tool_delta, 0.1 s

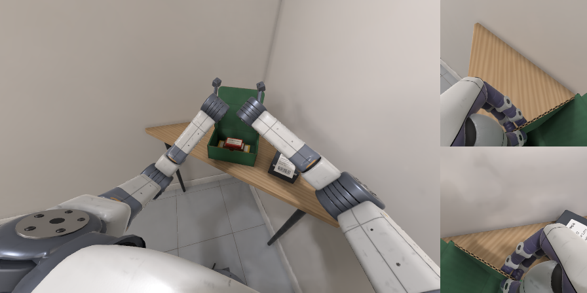R 175 400 526, -13 71 69, 96 25 -8, 0, tips 15 38 124, 23 53 125, 6 53 125, -10 43 56, -22 41 51. L -27 400 574, 42 71 57, 90 -25 -35, 0, tips 16 -39 125, 24 -54 126, 6 -54 126, -10 -43 56, -22 -41 51. Base. Head 22 45. Camera 592, 0 71 71, 100 0 0

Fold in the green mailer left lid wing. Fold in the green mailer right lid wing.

R499499501501501500501t502511497i499496499m500493497r500500500l500500500 L499501501499500500500t502488496i498507498m500506498r500501500l500500501 B500500500
